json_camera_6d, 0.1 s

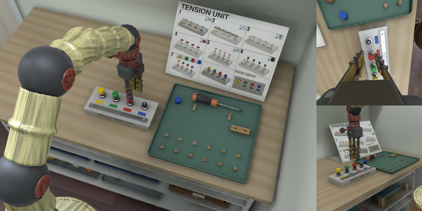R -93 -53 1309, 2 56 83, -45 74 -50, 35. Camera 1153, -3 -56 -83
{"arm": {"position": [-0.093, -0.053, 1.309], "rotation": [0.894, 0.361, -0.264, -0.447, 0.743, -0.499], "gripper": 0.035}}

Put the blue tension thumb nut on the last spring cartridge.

{"arm": {"position": [-0.078, -0.054, 1.311], "rotation": [0.991, 0.099, -0.088, -0.131, 0.817, -0.561], "gripper": 0.035}}
